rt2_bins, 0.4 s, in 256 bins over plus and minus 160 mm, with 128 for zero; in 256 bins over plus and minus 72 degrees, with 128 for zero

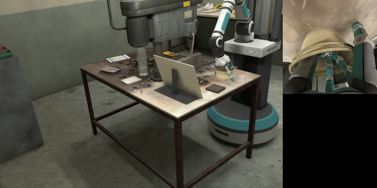R 470 138 35, -35 16 -92, -88 29 38, 6, tips 0 -11 146, 89 -29 145, 7 9 146, -6 9 146, -100 -32 140. Base. Camera 1956 1125 728, -54 -73 -42, -77 63 -9

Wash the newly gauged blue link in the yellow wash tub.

0 125 127 125 133 132 131 255 128 128 128 128 128 128 127 127 127 128 129 129 128 128 128 128 128 128
